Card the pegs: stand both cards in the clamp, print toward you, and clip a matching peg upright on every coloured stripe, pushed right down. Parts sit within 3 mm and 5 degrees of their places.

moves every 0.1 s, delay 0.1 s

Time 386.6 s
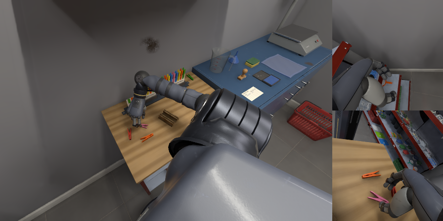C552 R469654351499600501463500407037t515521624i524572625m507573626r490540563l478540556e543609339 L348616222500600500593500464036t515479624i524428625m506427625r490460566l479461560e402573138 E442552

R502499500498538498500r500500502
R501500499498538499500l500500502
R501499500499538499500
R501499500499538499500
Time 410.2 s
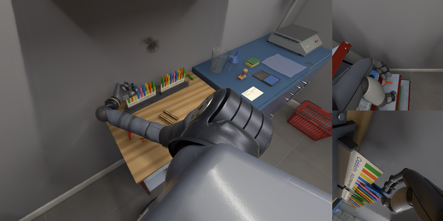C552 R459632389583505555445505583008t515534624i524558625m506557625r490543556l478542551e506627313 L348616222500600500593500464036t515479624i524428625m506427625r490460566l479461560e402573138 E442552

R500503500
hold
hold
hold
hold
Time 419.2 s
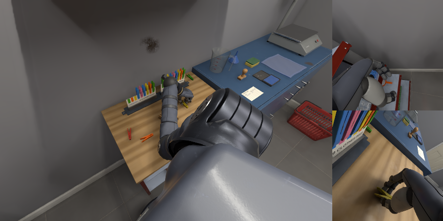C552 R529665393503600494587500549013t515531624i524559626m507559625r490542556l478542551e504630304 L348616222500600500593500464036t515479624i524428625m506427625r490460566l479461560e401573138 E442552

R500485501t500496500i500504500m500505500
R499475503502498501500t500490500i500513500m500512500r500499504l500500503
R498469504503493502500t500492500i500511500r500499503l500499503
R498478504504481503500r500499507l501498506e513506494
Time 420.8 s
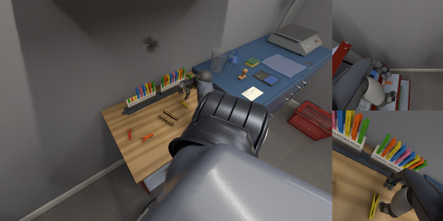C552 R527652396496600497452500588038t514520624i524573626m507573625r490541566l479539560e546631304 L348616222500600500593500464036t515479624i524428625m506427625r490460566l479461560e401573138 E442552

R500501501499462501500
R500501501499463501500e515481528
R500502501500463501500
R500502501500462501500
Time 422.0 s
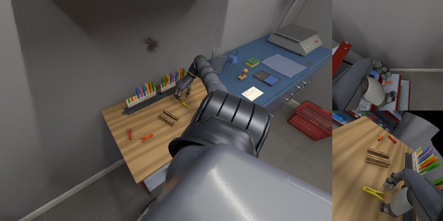C552 R527657397504600494412500453038t514520624i524573626m507573625r490541566l479539560e557604338 L348616222500600500593500464036t515479624i524428625m506427625r490460566l479461560e402573138 E442552

R500503500500500500500
hold
R500500500
R499501500500499500500t501504500i500494500m500496500
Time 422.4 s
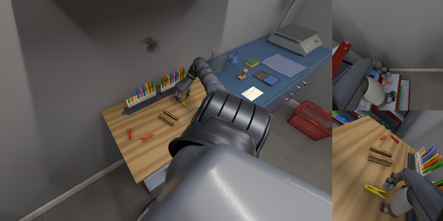C552 R527660397504600494413500452038t514520624i524573626m507573625r490541566l479539560e556604339 L348616222500600500593500464036t515479624i524428625m506427625r490460566l479461560e401573138 E442552

R497507499500495500500t501505500
R496512498500492500500t500505500i500494500m500495500
R496511498500494500500t500504500i500493499m500495500
R498508499t500504500i500494500
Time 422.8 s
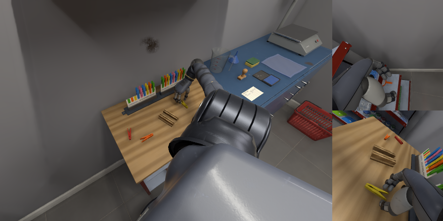C552 R526663396504600494417500445027t515525624i524567626m507568625r490541566l479539560e554604340 L348616222500600500593500464036t515479624i524428625m506427625r490460566l479461560e401573138 E442552

R500504500t500504500i500494500m500495500
Rt500504500i500495500m500495500
Rt500504500i500494500
Rt500502500m500495500
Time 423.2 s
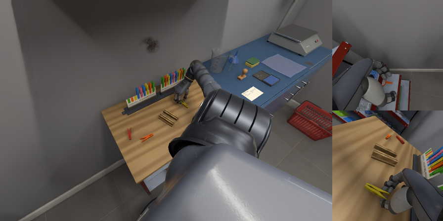C552 R526665396504600494417500444017t515529625i524560626m507562625r490541566l479539560e552604341 L348616222500600500593500464036t515479624i524428625m506427625r490460566l479461560e401573138 E442552

Rt500500499i499499500m500495500
Rt501508498i499496498m500498499
Rt502520494i498491496m499495497r500500497l500501498
R501499500t503530489i497486494m499490494l501500497
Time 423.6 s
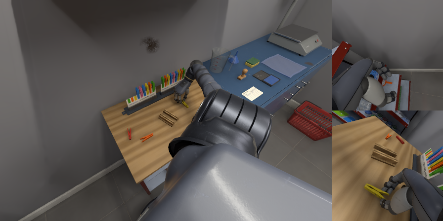C552 R526665396504600494417500444015t515529624i524558626m507560625r490541566l479539560e552604341 L348616222500600500593500464036t515479624i524428625m506427625r490460566l479461560e401573138 E442552

R501487498t503530488i497485494m499488494r500500497l501500497
R502472494t504526490i497484494r500500497l501501497e520497493
R504461481501501500500t504522491i497484493m499489495r500500497l501500497e537495484
R502456471503502500500t504518493i497486494m499491496r500500497l500500498e548491476
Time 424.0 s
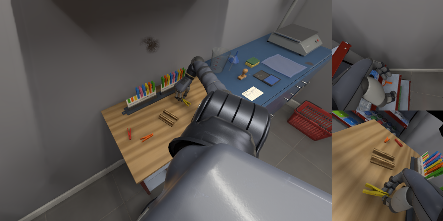C552 R527657394504600495417501444004t514537623i523556625m506557624r490541562l479540556e557603339 L348616222500600500593500464036t515479624i524428625m506427625r490460566l479461560e402573138 E442552

R490463474510508499500t505521491i497485494m500491496r500500497l500500498e544495472
R477474483518514498500t505522491l500500498e529507469
R469481490524519496500r500501497l500501498
R465483496528521495500l500501498
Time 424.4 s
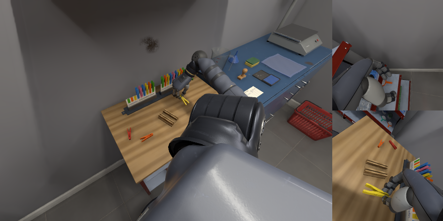C552 R520642386508599514410513459004t514537623i523556625m507557624r491540559l479540553e574603327 L348616222500600500593500464036t515479624i524428625m506427625r490460566l479461560e401573138 E442552

R462485498529521495500t504517493i499488495m499493497
R461486497529520495500t504516494m499494497r499501499l500501499e487521486
R460487496529520495500t505519492i498487494m499492496e477524491
R458488495528520496500t505523490i497486494m499491495r499501499l500501499e470522499
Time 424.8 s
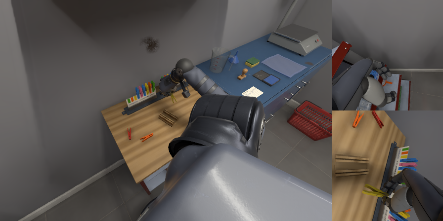C552 R505635386527583549405531499006t514536623i524555625m506557624r490542557l478541551e573610319 L348616222500600500593500464036t515479624i524428625m506427625r490460566l479461560e401573138 E442552

R457489494528520496500r500502499e463522503
R456489493528520496500
R456489492528520497500t505522491r500501500
R457490490528520497500
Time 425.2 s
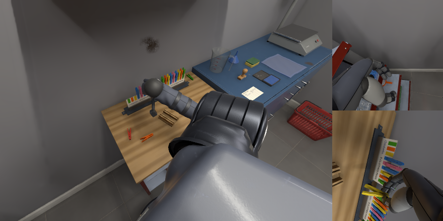C552 R487630383549556567413528540004t514537623i525555625m506557624r490543556l478542551e557620319 L348616222500600500593500464036t515479624i524428625m506427625r490460566l479461560e401573138 E442552

R456490488528519496500
R455490486527519495500t505518493i496489495m499493496
R454491485526519495500t505515495i496490496m499494498
R452492485526518495500e429502483
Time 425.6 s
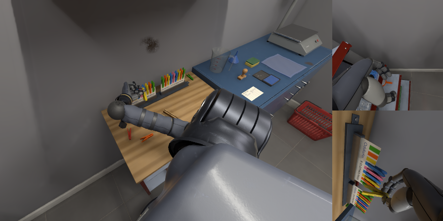C552 R468624378572525565431510572005t514536623i525555625m506557624r490543556l478542551e529628318 L348616222500600500593500464036t515479624i524428625m506427625r490460566l479461560e401573138 E442552

R453495494519513496500t505515495m500495498e436496484
R457499508509506497500t505519493i497488495m500493496e449486499
R471504517503502499500t505522491i497486494m500492496e468485508
R488509518t505525489i497485493m500491495
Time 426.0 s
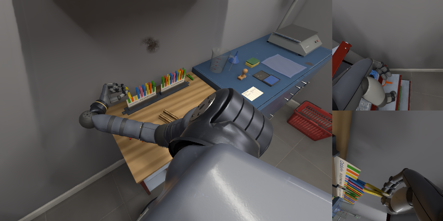C552 R449622378583507556444495583007t515534624i524556625m506557624r490543556l478542551e502625314 L348616223500600500593500464036t515479624i524428625m506427625r490460566l479461560e402573139 E442552

R499508512t505524490
R501503505t504515495i497489496m499495498
Rm499495498
hold
